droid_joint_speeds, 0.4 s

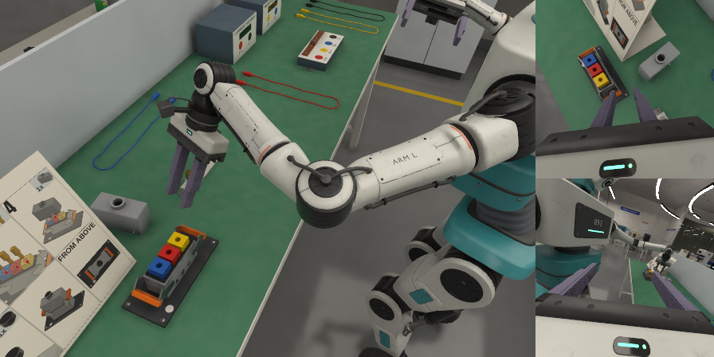R joints 30 54 -19 104 -33 87 -76, 341 -148 308, -33 94 -7, 93 33 14, 128. L joints 62 62 -52 81 -130 103 94, 497 568 121, 3 42 -90, 100 -7 0, 40. Torso joints 370. Base. Camera 4 877 753, 45 -54 -71, -74 -67 4

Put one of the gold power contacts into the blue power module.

[0.00, 0.00, 0.00, 0.00, 0.00, 0.00, 0.00, 0.00, 0.05, -0.28, -0.16, 0.06, -0.15, -0.36, -0.61, 0.69, 0.000, 0.000, 0.000, 0.000]
